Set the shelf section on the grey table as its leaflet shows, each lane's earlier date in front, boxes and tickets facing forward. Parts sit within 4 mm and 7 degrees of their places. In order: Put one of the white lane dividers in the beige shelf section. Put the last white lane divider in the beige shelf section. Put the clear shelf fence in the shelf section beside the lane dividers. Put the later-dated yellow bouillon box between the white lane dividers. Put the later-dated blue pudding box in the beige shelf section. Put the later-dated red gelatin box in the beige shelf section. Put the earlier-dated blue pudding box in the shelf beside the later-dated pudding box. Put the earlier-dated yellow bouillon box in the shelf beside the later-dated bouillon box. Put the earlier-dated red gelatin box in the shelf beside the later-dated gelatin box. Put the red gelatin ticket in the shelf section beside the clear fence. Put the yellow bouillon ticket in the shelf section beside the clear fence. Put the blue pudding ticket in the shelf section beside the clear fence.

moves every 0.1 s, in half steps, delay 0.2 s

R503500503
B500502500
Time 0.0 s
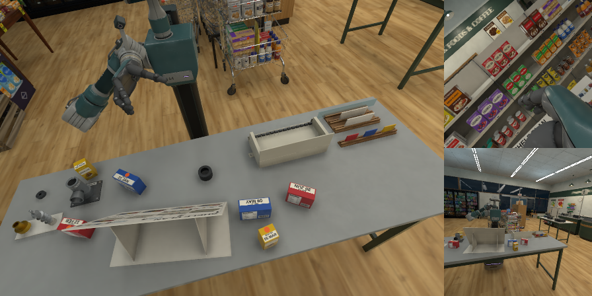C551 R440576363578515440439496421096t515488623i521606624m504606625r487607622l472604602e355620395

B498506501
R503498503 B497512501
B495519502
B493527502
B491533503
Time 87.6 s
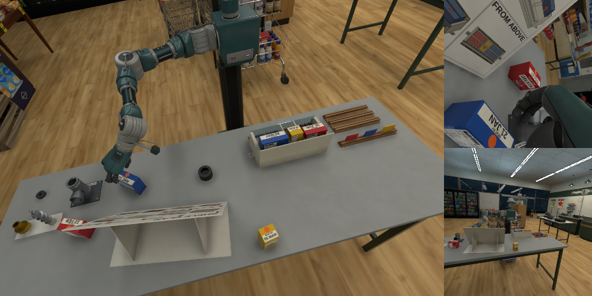C551 R382664359458588520457500410050t515515624i524580625m506579625r490540566l479539559e392607452

R503512503t500494500i500505500m500506500
R504528506t500492500i500507500m500508500
R504544506499502502500t500493500
R503548505m500503500
R503542505
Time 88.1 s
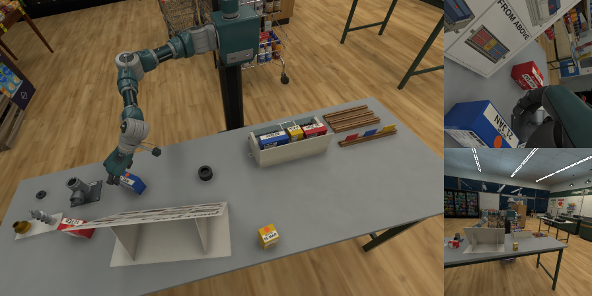C551 R382667359458588520457500410061t515509624i524585625m506585626r490540566l479539559e392608451

R501532504
R501516503
R501504503
hold
hold
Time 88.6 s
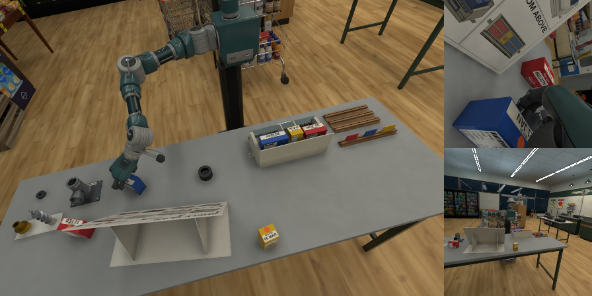C551 R382676359457588520456499410064t515507624i524586625m506587625r490540566l479539559e393611450

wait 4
R503496503
hold
hold
hold
Rt500504500i500497500m500497500
Rt500506500i500495500m500495500
Ri500495500m500495500
Rt500505500i500495500m500495500
Rt500504500i500495500m500495500
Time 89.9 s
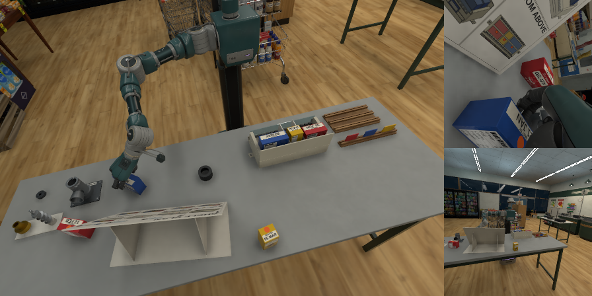C551 R383676359457588520456499410057t515511624i524583625m506583626r490540566l479539559e393611450

Rt500504500i500495500m500495500
Rt500504500i500495500m500495500
Rt500504500i500495500m500495500
Rt500504500i500495500m500495500
Rt500504500i500501500m500494500
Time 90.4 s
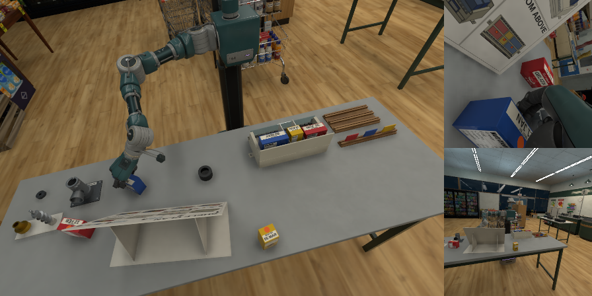C551 R383676359457588520456499410044t515517624i524576625m506576626r490540566l479539559e393611450

Ri500499500m500498499
Rt501511498i500496499m500496498r500500498l500500498
Rt501518497i499491499m500492497r500500497
Rt501518496m500491497l501500497
R501498503t501519496i499490498m500489497r500500497
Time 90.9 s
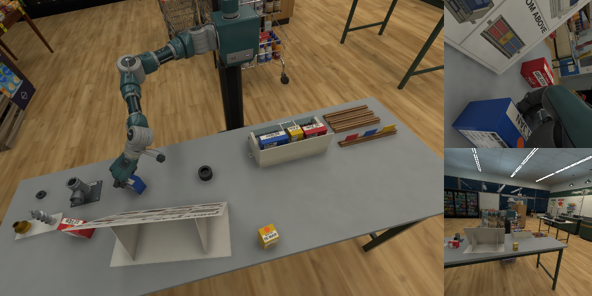C551 R383676359457588520456500410040t515519624i524574625m506574625r490540565l479539558e393611450

Rr500500497l501501498
Ri499490498l501501498
Rr500500497l500500498
Rl500500498
Rr499500497l500500498
R503490503
R505474504r500501498l500501498
R525460514500494500500
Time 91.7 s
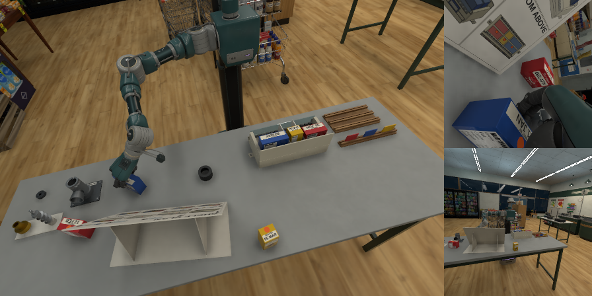C551 R382676359457588520456500410038t515520624i524573625m506573625r491540559l479540553e393611450

R557456531500482500500
R584458546501466498500r499501499l500501499e469488545
R595462551503450499500e466488552
R594466553503440499500
R592472553504434499500r500502499
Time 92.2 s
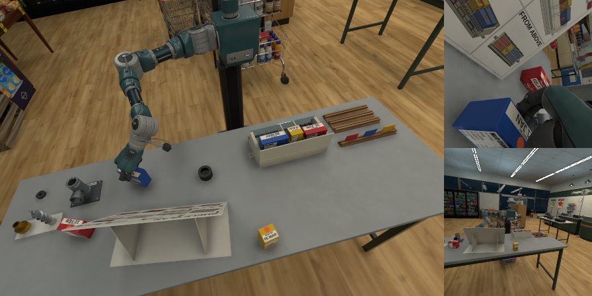C551 R392668364455588515467500405038t515520624i524573625m507573625r490541557l479541551e389609456

R589474550504430499500
R588476547504428499500
R584474546503428499500
R581474547503428499500
R581476547503428499500
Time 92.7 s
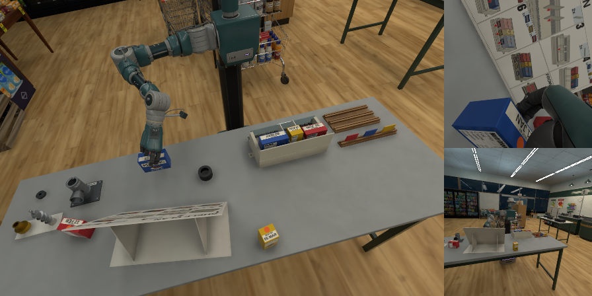C551 R414661375453588491523502403038t515520624i524573625m507573625r490543556l478542551e381610469

R581476547502428501500
R582474545502428501500
R582474545502430501500
R586474547502432501500
R591474550502434501500
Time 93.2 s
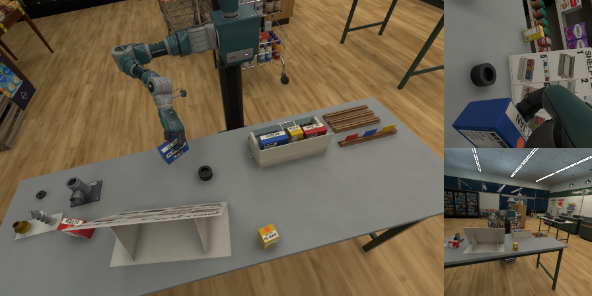C551 R434655386465588467575505434038t515520624i524573625m507573625r490543556l478542551e378611478

R593474549500440500500
R592480548500450500500
R576488539500466500500
R554498528
R531502516
